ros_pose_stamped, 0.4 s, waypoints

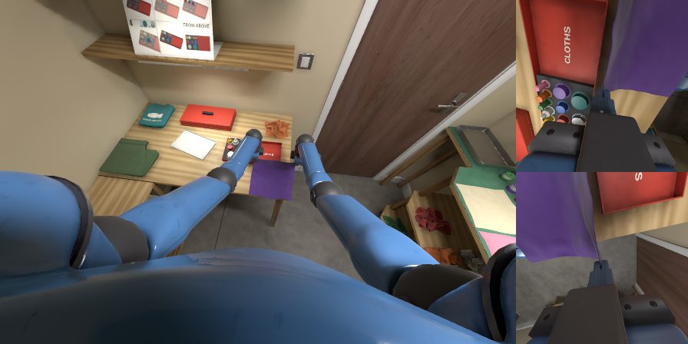R 663 -133 109, 13 0 -99, 99 1 13, 2. L 663 102 110, 14 0 -99, -99 0 -14, 2. Base. Camera 97 9 936, 50 7 -86, 14 -99 0
right_pose: {position: {x: 0.6628, y: -0.1330, z: 0.1087}, orientation: {x: 0.703, y: 0.708, z: 0.046, w: 0.049}}
right_gripper: {position: 0.0019}
left_pose: {position: {x: 0.6632, y: 0.1016, z: 0.1099}, orientation: {x: -0.705, y: 0.705, z: -0.052, w: 0.050}}
left_gripper: {position: 0.0019}
base: {forward: 0.0000, left: 0.0000, turn_left: 0.000}

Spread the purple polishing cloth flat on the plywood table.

right_pose: {position: {x: 0.6513, y: -0.1331, z: 0.1089}, orientation: {x: 0.702, y: 0.707, z: 0.056, w: 0.057}}
right_gripper: {position: 0.0000}
left_pose: {position: {x: 0.6520, y: 0.1010, z: 0.1099}, orientation: {x: -0.705, y: 0.705, z: -0.057, w: 0.057}}
left_gripper: {position: 0.0000}
base: {forward: 0.0002, left: 0.0001, turn_left: 0.000}
